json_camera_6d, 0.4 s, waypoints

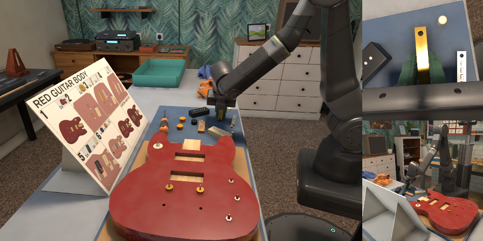R 168 -32 1009, 11 57 81, 97 10 -20, 17. Camera 471, 0 -88 -47
{"arm": {"position": [0.168, -0.032, 1.009], "rotation": [0.198, -0.813, 0.548, 0.974, 0.102, -0.201], "gripper": 0.017}}

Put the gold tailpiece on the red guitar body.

{"arm": {"position": [0.166, -0.073, 0.979], "rotation": [0.181, -0.814, 0.551, 0.978, 0.093, -0.185], "gripper": 0.000}}
